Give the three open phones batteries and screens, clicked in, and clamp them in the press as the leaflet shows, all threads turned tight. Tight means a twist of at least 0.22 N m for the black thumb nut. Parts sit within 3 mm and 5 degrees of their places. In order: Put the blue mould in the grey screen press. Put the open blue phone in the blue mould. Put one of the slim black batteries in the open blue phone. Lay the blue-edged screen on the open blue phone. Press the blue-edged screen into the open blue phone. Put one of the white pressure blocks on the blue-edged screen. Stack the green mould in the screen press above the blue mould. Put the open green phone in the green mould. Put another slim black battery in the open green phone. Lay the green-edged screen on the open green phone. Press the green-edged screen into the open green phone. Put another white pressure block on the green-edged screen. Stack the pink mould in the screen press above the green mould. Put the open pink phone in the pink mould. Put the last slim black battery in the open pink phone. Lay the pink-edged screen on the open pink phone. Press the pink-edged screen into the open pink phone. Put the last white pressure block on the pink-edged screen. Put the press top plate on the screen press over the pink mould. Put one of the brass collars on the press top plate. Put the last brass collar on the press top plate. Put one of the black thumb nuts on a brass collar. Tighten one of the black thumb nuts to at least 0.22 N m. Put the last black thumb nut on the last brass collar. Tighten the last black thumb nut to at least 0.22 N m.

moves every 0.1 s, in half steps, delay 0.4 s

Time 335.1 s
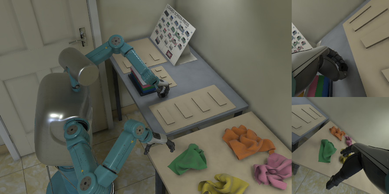C543 R508781464500600500598500520096t515488623i521606624m504606625e443765407 L519825607500600500427500432026t515475624i524434626m506434625e450749636

L500484500
hold
hold
hold
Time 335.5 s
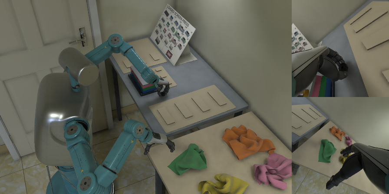C543 R508781464500600500598500520096t515488623i521606624m504606625e443765407 L519822607500600500426500432026t515475624i524434626m507434625e449748636

L496488504500490500500
L490476506500478500500
L486466506500468500500
L486464506500464500500
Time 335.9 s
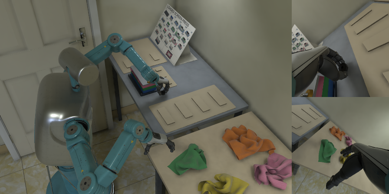C543 R508781464500600500598500520096t515488623i521606624m504606625e443765407 L519820607500600500427500432026t515475624i524434626m507434625e449747637

L485464508499464502500t502486497m499506498e500476482
L485464508499464502500m499505498
L485464508502462501500
L484464510502462501500
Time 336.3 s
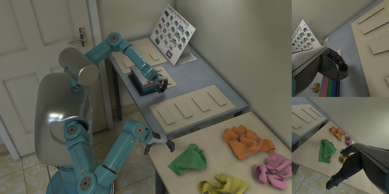C543 R508781464500600500598500520096t515488623i521606624m504606625e443765407 L516813608501600500442500418026t515475624i524434626m507434625e449744635

L484466510502464501500
L481468511500464500500
L479468512500464500500
L478470513500464500500
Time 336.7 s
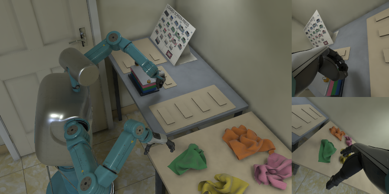C543 R508781464500600500598500520096t515488623i521606624m504606625e443765408 L514807610500600500463500407025t515475624i524434626m506434625e449741632

L475474514502464501500
L472478515501464503500e496488496
L472486515499464502500e493490501
L471492517500466500500e493494505
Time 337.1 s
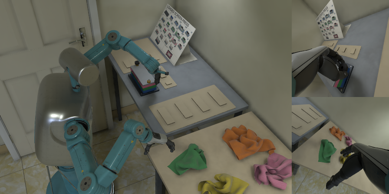C543 R508781464500600500598500520096t515488623i521606624m504606625e443765408 L509800612500600500489500401025t515475624i524434626m506434625e449738630

L469498518502466501500e492490503
L469500518502468501500e488484501
L475504514500474500500e492490503
L484510510499482502500e498500504
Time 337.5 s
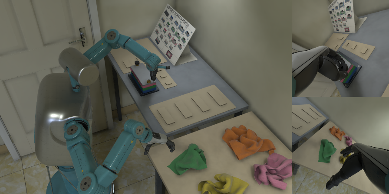C543 R508781464500600500598500520096t515488623i521606624m504606625e443765408 L503796616500600500518500402025t515475624i524434626m506434625e448736630

L493508505499490502500
L497504501
hold
hold
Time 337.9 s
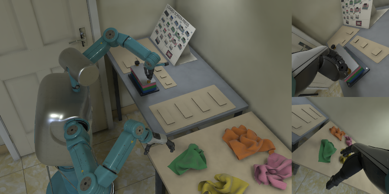C543 R508781464500600500598500520096t515488623i521606624m504606625e443765408 L498796619500600500536500407025t515475624i524434626m506434625e446734630

L501504498
L501506498
L501508498501502498500
L500508500
L498508499500500500500
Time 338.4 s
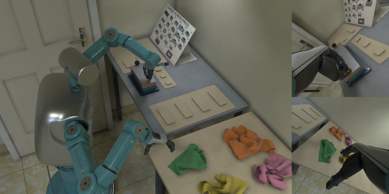C543 R508781464500600500598500520096t515488623i521606624m504606625e443765407 L497797619499600500538500408025t515475624i524434626m506434625e446734631

L498508499
L500506500
L500506500
hold
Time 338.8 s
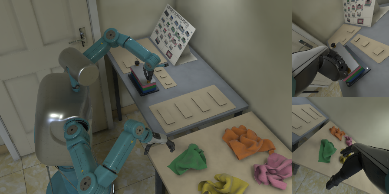C543 R508781464500600500598500520096t515488623i521606624m504606625e443765407 L497799619500600500537500407025t515475624i524434626m506434625e446735631

hold
hold
L500504500
L500506500
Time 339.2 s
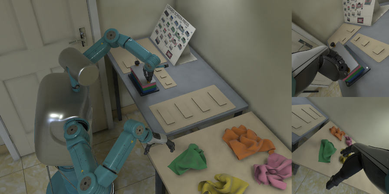C543 R508781464500600500598500520096t515488623i521606624m504606625e443765407 L497800619500600500538500407025t515475624i524434626m506434625e447736631

L500506500
Lt501486496i498510497
Lt501484496i498511497m501505498
Lt502482495i498512496m501506498
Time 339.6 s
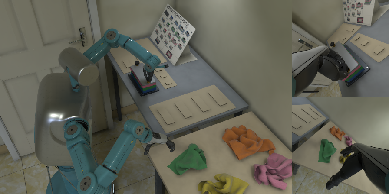C543 R508781464500600500598500520096t515488623i521606624m504606625e443765407 L497801619500600500538500407025t515475624i524434626m506434625e447736631

L500502500500504500500t502481495
L501502498500524500500
L501502498500548500500
L501502498500578500500e464486536
L501502498500602500500
L501502498499614502500e435496568
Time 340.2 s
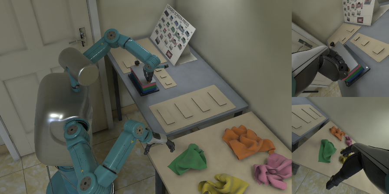C543 R508781464500600500598500520096t515488623i521606624m504606625e443765407 L497801619500600500537500407025t515475624i524434626m507435625e447736631

L501502498499616502500
L499502497500616500500e422540589
L499502497498616499500
L498502499497614501500t503482495m499508497
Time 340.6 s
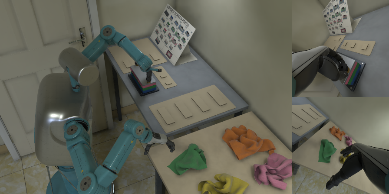C543 R508781464500600500598500520096t515488623i521606624m504606625e443765408 L497801619500600500476500403025t514474624i524434626m507434625e436734642

L498502499499610502500
L498502499500602500500e448540537
L498502499498594499500
L498502499497590501500
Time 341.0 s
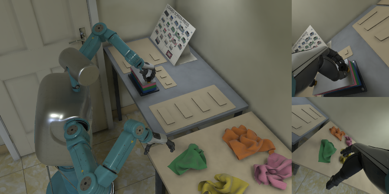C543 R508781464500600500598500520096t515488623i521606624m504606625e443765408 L497801619500600500417500445025t514474624i524434626m507434625e424740655

L500502500499588502500
Re501500498 L500502500499588502500e522550504
L500502500499594502500e539556497
L499502502499604502500
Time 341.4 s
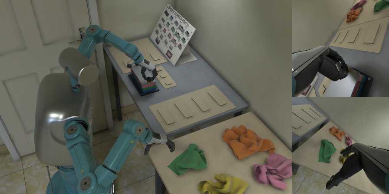C543 R508781464500600500598500520096t515488623i521606624m504606625e443765407 L497801619500600501403500524025t514474624i524434626m506434625e413751665

L500502500500612500500
L500502500500614500500
L500502500500614500500
L500502500500616500500e594494428
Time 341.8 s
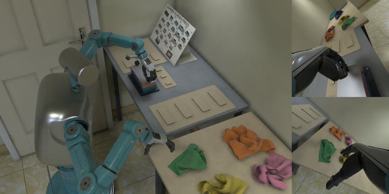C543 R508781464500600500598500520096t515488623i521606624m504606625e443765407 L497801619500600500439499579025t515474624i524434626m506434625e421760664

L500500500500588500500
L500500500502542501500
hold
hold
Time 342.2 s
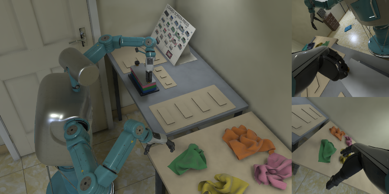C543 R508781464500600500598500520096t515488623i521606624m504606625e443765408 L497801618500600500507500600025t515474624i524434626m506434625e434762656

Lm500506498
L500500500500498500500t501491498i499506499m500503499
L499500502500494500500t500501500i500499500m500499500
L499500502500486500500
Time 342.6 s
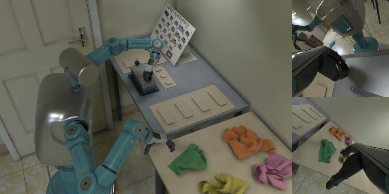C543 R508781464500600500598500520096t515488623i521606624m504606625e443765408 L497801618500600499545501589025t515474624i524434625m506435625e443761648

L500500500500478500500t500501500i500498500m500499500
L500500500500464500500t501502500i500498500m500498500e472494524
L500500500500446500500t501503500i500497500m500497500
L499500502501422498500t501505500i500494500m500494500
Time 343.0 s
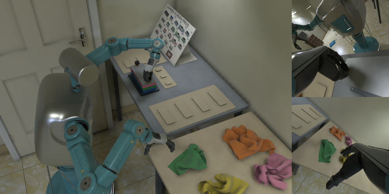C543 R508781464500600500598500520096t515488623i521606624m504606625e443765408 L497801618500600500543500590026t515475624i524433626m506434625e443761648

L499500502501402498500t500504500e419498556
L500498500500392500500t500502500m501497500
L500498500498392499500e420488539
L500500500499396497500
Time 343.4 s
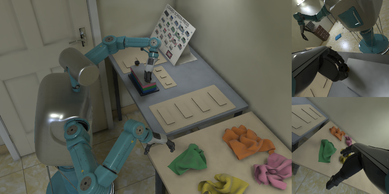C543 R508781464500600500598500520096t515488623i521606624m504606625e443765408 L497801618500600500518500598032t515478624i524430626m506431625e437761654

L500498500499402497500m500499500
L501498498499404497500e467478508
L501500498498406499500
L499500497498406499500
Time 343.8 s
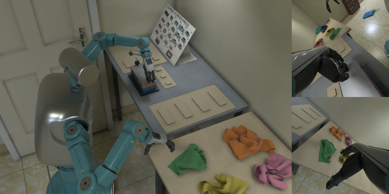C543 R508781464500600500598500520096t515488623i521606624m504606625e443765407 L497801619499600501447498585040t515481624i524425626m506426625e421759663

L500500500500402500500e527470482
L502498501501396498500
L503498499501392498500e563458458
L501498498500390500500
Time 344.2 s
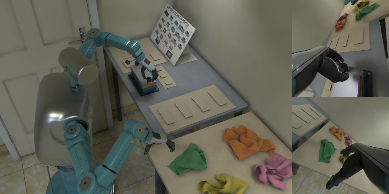C543 R508781464500600500598500520096t515488623i521606624m504606625e443764407 L497801619500600501405499530040t515481624i524425626m506426625e414755665

L500500500500388500500e579460435
L500500500502388501500
L500500500502388501500e573480429
L498500499501390503500e563472422
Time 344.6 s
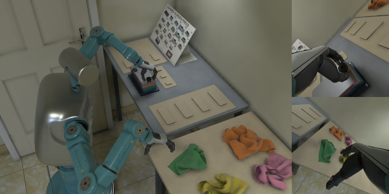C543 R508781464500600500598500520096t515488623i521606624m504606625e443765407 L497801619500600500409500458040t515481624i524425626m506425625e422748660

L498500499501390503500e554468418
L501498498502402501500e543476427
L501500498501444498500
L500500500500482500500
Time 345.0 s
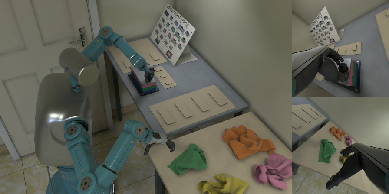C543 R508781464500600500598500520096t515488623i521606624m504606625e443765408 L497801619501600500467500405040t515481624i524425626m506425625e438742646

L500500500500498500500
hold
hold
Lt500496500i499505499m500503500
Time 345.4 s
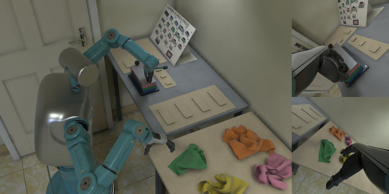C543 R508782463500600500598500520096t515488623i521606624m504606625e443765407 L497801618500600500531500405040t515481624i524425626m506425625e447737633

Lt500491500i499507499m500509500
Lt500489500i500506500m500510500
Lt500496500i500504500m500504500
Lt500500499i500499500m500501500
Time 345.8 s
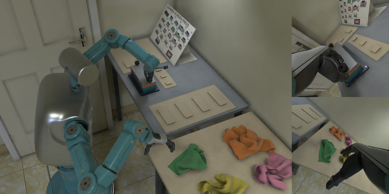C543 R508781464500600500598500520096t515488623i521606624m504606625e443765407 L497801618500600500532500405040t515481624i524425626m506426625e447738633

L500500500t501492498i499503499m500504498
Lt501484496i499507498m500508497
Lt502482495i499509498m500509497
Lt502481495i499509498m499510497
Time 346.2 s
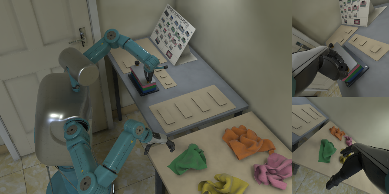C543 R508781464500600500598500520096t515488623i521606624m504606625e443765408 L497801619500600500532500405029t515475624i524431625m506431626e447738633

L500500500500504500500
L500500500500512500500t501482495
L500500500500524500500
L499500502500542500500t500486496i499507498m501507497
L501500503500574500500t500488497i499506499m501506498e463488538
L501500503500600500500
L500500500500612500500t501485496m500507497
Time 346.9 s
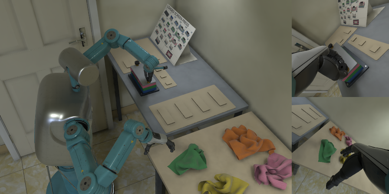C543 R508781464500600500598500520096t515488623i521606624m504606625e443765407 L497801618500600500528500404025t516473624i524432625m505433625e446737633

L500500500499614502500t501483495i499507498m500508497e425512574
L500500500499614502500t501481495i499508498m500509497
L500500500498614499500e417538573
L500500500498612499500
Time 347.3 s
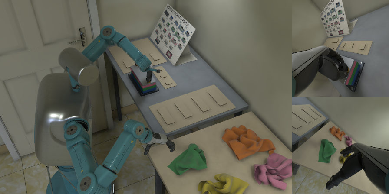C543 R508781463500600500598500520096t515488623i521606624m504606625e443765407 L497801619500600500469500405026t515474624i523432625m506433625e436736645

L500500500500608500500
L500502500500600500500
L500500500498592499500e472530520
L500500500500588500500
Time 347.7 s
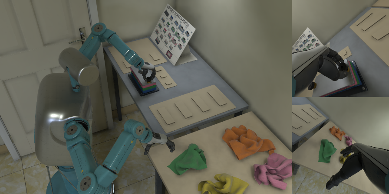C543 R508781464500600500598500520096t515488623i521606624m504606625e443765407 L497801619499600500413500450025t515473624i523432625m507433625e423741656

L501500498500588500500e511544510
Re502500501 L500500500500590500500e530556504
L500502500500598500500
L500502500500608500500
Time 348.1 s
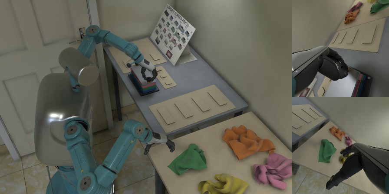C543 R508781464500600500598500520096t515488623i521606624m504606625e443765407 L497801619500600500402500521025t515473624i524432625m507433625e413750664

L500502500500614500500
L500502500500616500500
L501502498502616501500
L499502497502612501500e590494426
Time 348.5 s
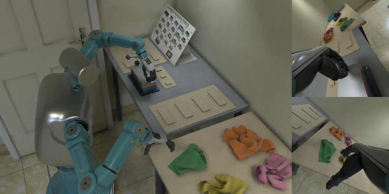C543 R508781464500600500598500520096t515488623i521606624m504606625e443765408 L497801619500600500444500583025t515473624i524432625m507433625e422760663

L498500499502574501500
L498500499502530501500
hold
hold
